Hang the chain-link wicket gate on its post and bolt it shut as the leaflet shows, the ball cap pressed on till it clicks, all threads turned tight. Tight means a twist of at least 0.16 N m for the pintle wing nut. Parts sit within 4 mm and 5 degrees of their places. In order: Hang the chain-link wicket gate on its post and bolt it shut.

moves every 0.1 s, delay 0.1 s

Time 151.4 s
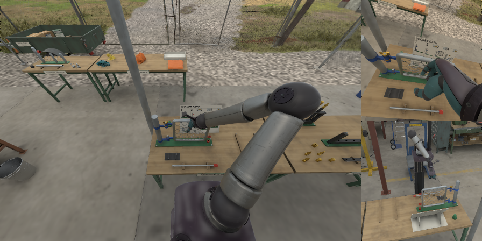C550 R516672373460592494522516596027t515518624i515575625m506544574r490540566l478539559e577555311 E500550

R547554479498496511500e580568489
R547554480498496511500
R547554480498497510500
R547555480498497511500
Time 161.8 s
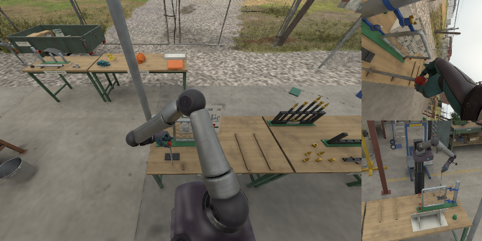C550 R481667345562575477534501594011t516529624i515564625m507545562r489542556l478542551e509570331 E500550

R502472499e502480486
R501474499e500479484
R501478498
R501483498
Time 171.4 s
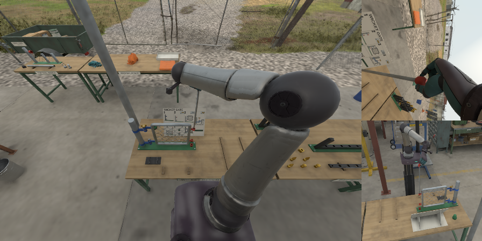C550 R524599396565574516476500597011t515529624i515564625m507545562r490543556l478542551e548534291 E500550

R504499499
R504499499
R504499499
hold
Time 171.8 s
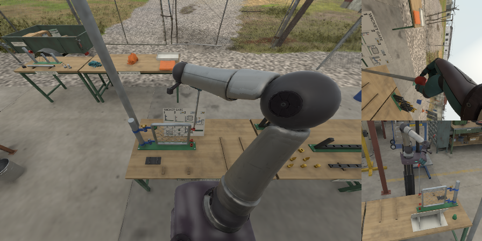C550 R525599396565574516477500597011t515529624i515564625m507545562r490543556l478542551e548534291 E500550

R503498499
hold
hold
hold
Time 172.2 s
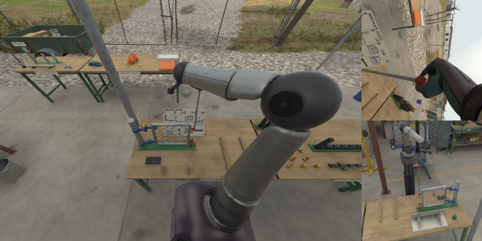C550 R525599396565574516477500597011t515529624i515564625m507545562r490543556l478542551e548534291 E500550

R500501498
R500504498
R500506498
R500506498
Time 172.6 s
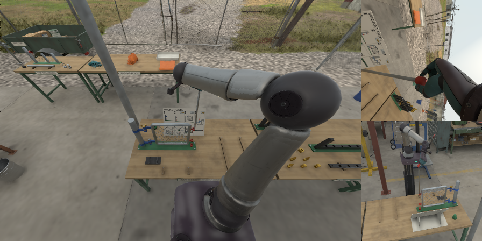C550 R525600396565574516476500597011t515529624i515564625m507545562r490543556l478542551e548534291 E500550

R501504498
hold
hold
hold
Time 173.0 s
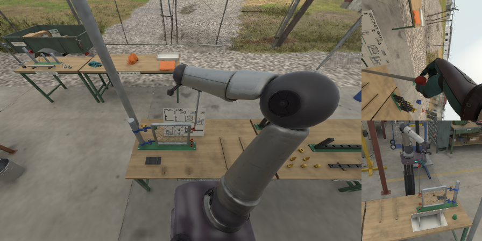C550 R525601396565574516476500597011t515529624i515564625m507545562r490543556l478542551e548534292 E500550

hold
hold
hold
hold
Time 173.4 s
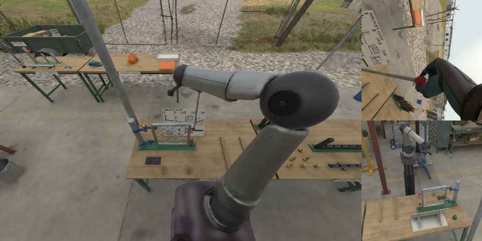C550 R525602396565574516476500597011t515529624i515564625m507545562r490543556l478542551e548534291 E500550

R500497498
hold
hold
hold
hold
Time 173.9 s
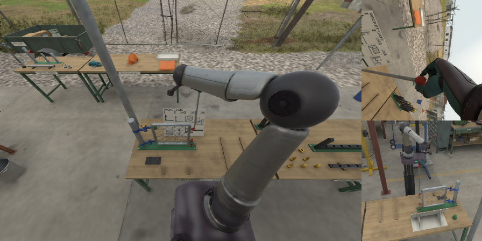C550 R525601396565574516476500597011t515529624i515564625m507545562r490543556l478542551e548534291 E500550

R501501498
R501503498
R501508498
R501512498
R502518498
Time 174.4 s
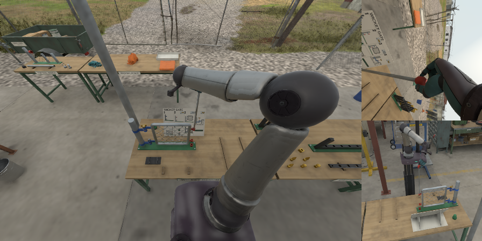C550 R525603396565574516477500597011t515529624i515564625m507545562r490543556l478542551e548534292 E500550

R502525498
R502532498500500501500
R502537498
R502541498e505510520
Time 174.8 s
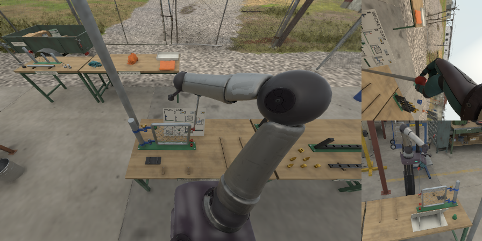C550 R525611395565574516477500597011t515529624i515564625m507545562r490543556l478542551e549536296 E500550

R502543497500500501500
R501543497
R501543497500500501500
R501542497
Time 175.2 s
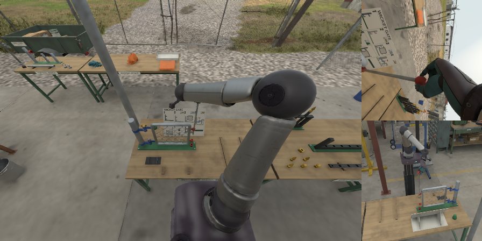C550 R525625395564575516477500597011t515529624i515564625m507545562r490543556l478542551e550539303 E500550

R501539498
R501534498
R501528498
R501520498
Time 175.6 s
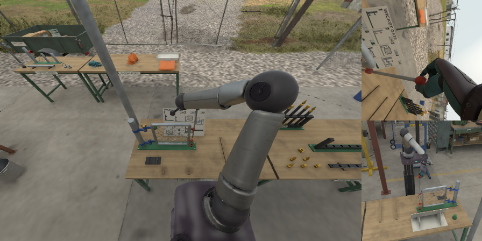C550 R525638395564575516477500597011t515529624i515564625m507545562r490543556l478542551e550543309 E500550

R501513498
hold
hold
hold
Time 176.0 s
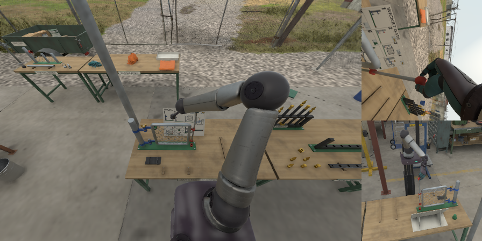C550 R525642395564575516477500597011t515529624i515564625m507545562r490543556l478542551e549545311 E500550

hold
hold
R500499499
R500499500
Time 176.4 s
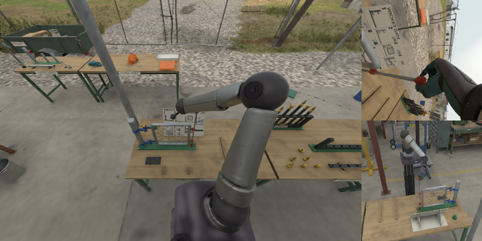C550 R525643395564575516477500597011t515529624i515564625m507545562r490543556l478542551e549545312 E500550

hold
R501499499
hold
hold
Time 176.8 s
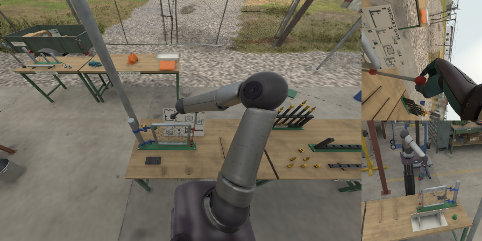C550 R525643395564575516477500597011t515529624i515564625m507545562r490543556l478542551e549545312 E500550

R502499499
R502501499500500501500
R502503499
R502506499499500501500
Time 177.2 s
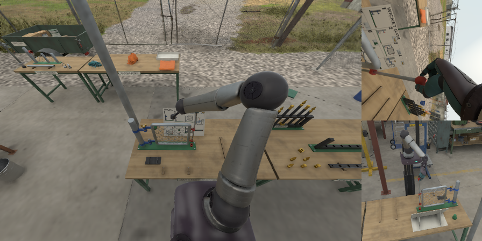C550 R525643395564576516477499597011t515529624i515564625m507545562r490543556l478542551e550545312 E500550

R501509498
R501511499
R500516498
R500520498
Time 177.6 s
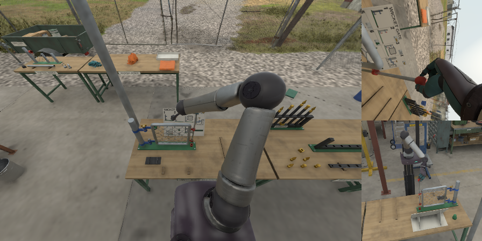C550 R526647395563576515477500597011t515529624i515564625m507545562r490543556l478542551e550547314 E500550

R500527498
R500530498e500519522
R500532498
R500530498
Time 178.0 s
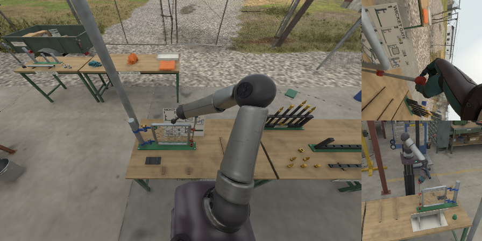C550 R525657395563576515477500597011t516529624i515564625m507545562r490543556l478542551e549552320 E500550

R500526498
R500521498
R500516498
R500513499
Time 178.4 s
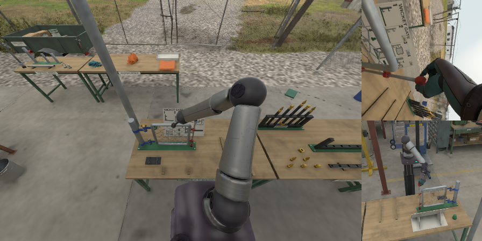C550 R525665395563576515477500597011t515529624i515564625m507545562r490543556l478542551e549557325 E500550

R500513499
R500512499
R501512499
R501510498
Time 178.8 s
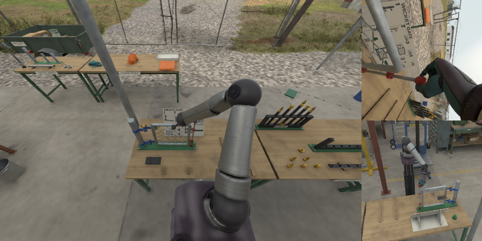C550 R525669395563576515477500597011t515529624i515564625m507545562r490543556l478542551e548560328 E500550

R501508498
R500505498
hold
R500500499
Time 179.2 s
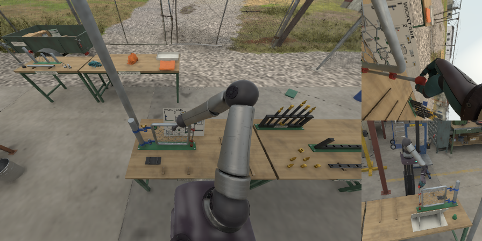C550 R525672394563576515477500597011t515529624i515564625m507545562r490543556l478542551e548561329 E500550

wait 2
R501499499t502521493i504479492
Rt501500500i500499500
Rt500498500i500502500
Rt499496500i499504500
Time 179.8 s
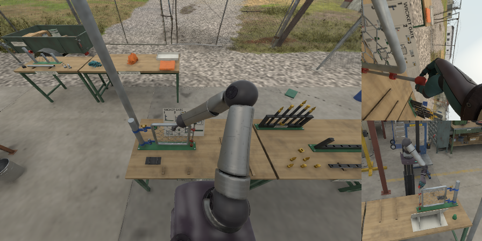C550 R525672395563576515477500597013t516527624i515566625m507545562r490543556l478542551e548561329 E500550

Rt500490500i500510500m500499503r500499502l500499501
Rt500489500i500512500m500498507r500500504l501498505
Rt500494500i500506500m500498507r500499505l500499503
Rm500500506r500499503l501498505
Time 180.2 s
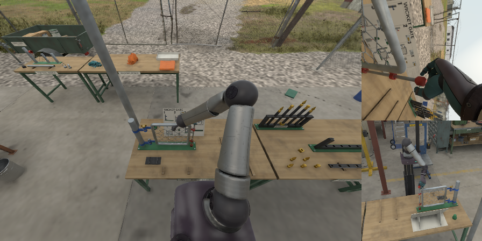C550 R525672395563576515477500597028t516517624i515577625m507543567r490542559l478540554e548561329 E500550

R500497498m500501505r500497504l501499504
R498494498l501499504
R494486497r500499503
R489478496m499500501r500500502
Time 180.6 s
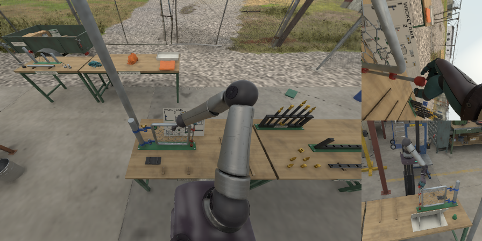C550 R525671395563576515477500597028t515517624i515576625m507544573r490540564l479539559e547560329 E500550

R486472494e497486488
R484469494m500500501r500501501
R486471494
R489476496r500500501
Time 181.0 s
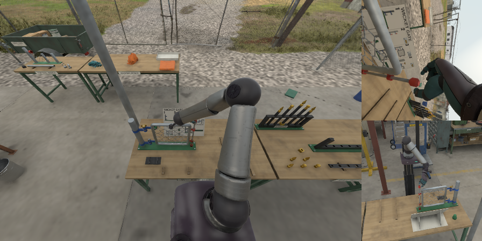C550 R520662393563576515477500597028t515517624i515576625m506544574r490540565l479539559e546555324 E500550

R492483497
hold
hold
hold
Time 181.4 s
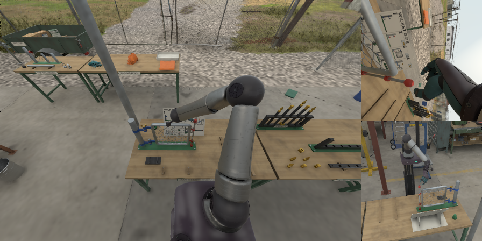C550 R517657393563576515477500597028t515517624i515576625m506544574r490540566l479539559e545553323 E500550

hold
hold
B504505500
B511513500
B521523500
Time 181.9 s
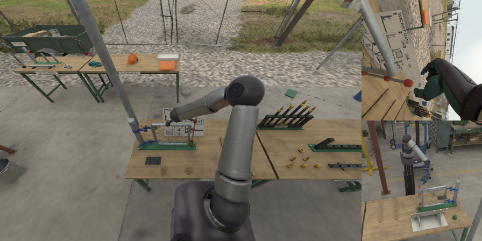C550 R517657393563576515477500597028t515517624i515576625m506544574r490540566l479539559e543554324 E500550

B529531500
B535539500
B540545499
B543549499
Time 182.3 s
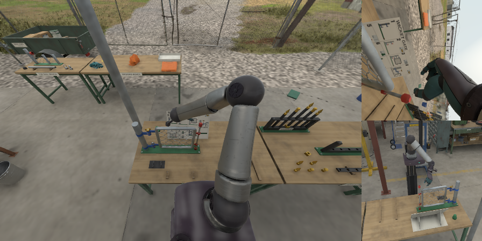C550 R517657393563576515476500597028t515517624i515576625m506544574r490540566l479539559e542554325 E500550

R500499498 B545550500
B545550500
B544548500
B540545499
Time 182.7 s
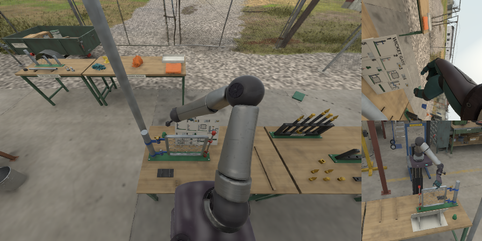C550 R517657393563576515477500597028t515517624i515576625m506544574r490540566l479539559e543553325 E500550

B535540500
B529533500
B522524500
B514515500
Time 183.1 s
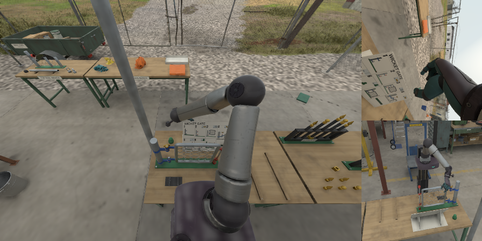C550 R518657392563576515477500597028t515517624i515576625m506544574r490540566l479539559e546553322 E500550

hold
hold
hold
hold
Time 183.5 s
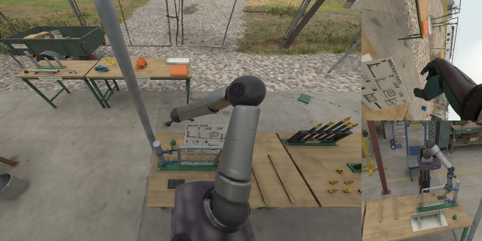C550 R518657392563576515477500597028t515517624i515576625m506544574r490540566l479539559e546553322 E500550

hold
hold
hold
hold
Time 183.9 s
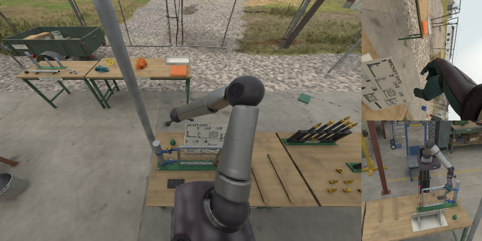C550 R517657393563576515477500597028t515517624i515576625m506544574r490540566l479539559e545553322 E500550

hold
R501502499
R501509499e500510501
R501519499e500519501
R501527499e500528501
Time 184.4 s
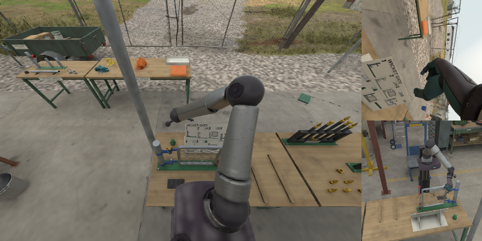C550 R517658393563576515477500597028t515517624i515576625m506544574r490540566l479539559e545555323 E500550

R501530499e500531501
R501528499e500530500
R501522499e500525498
hold
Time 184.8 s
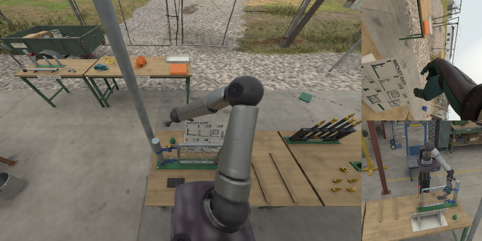C550 R517658393563576515477500597028t515517624i515576625m506544574r490540566l479539559e545555323 E500550

hold
hold
hold
hold
